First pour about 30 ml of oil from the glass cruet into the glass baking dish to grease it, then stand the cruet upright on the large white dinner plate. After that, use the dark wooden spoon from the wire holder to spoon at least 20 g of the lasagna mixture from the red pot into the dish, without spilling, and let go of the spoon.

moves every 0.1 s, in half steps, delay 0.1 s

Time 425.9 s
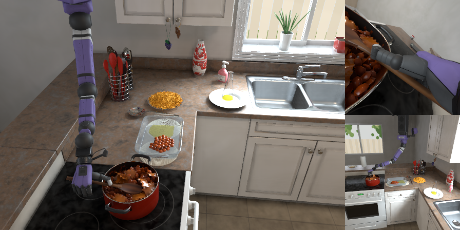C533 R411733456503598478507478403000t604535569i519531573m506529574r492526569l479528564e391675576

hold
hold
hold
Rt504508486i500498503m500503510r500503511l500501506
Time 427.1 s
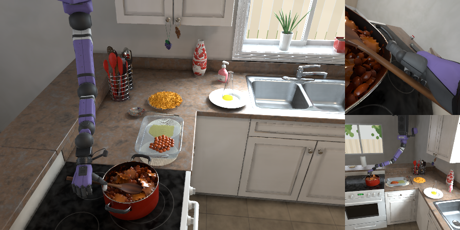C533 R411733456503598478507478403000t588573567i519528581m506535593r491531588l478529576e391675576

Rt500499500i500500505m500501505r500501505l500501504
Ri500500505m500501505r500501505l500500504
Ri500501505m500501505r500502505l499500504
Ri500501505m500502505r500502505l499501504
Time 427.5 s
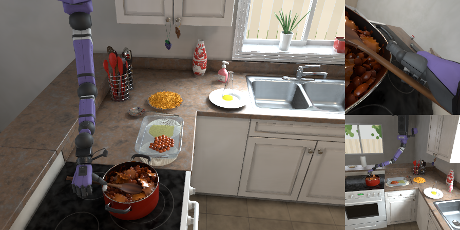C533 R411733456503598478507478403000t587573567i519528588m505535600r491533595l478530581e391675576

Ri500501505m500502505r499502505l499502504
Ri500501504m500502505r499502504l499502504
Ri500501504m500502505r500502504l499501504
Ri500502504m500502503r500502504l500501503
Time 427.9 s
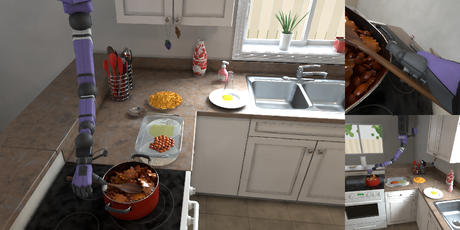C533 R411733456503598478507478403000t587573567i519529594m506538606r490535601l477531586e391675576

Ri500502504r500502504l500501503
Ri500502504l499502504
Ri500502504
Ri500502504l499502504
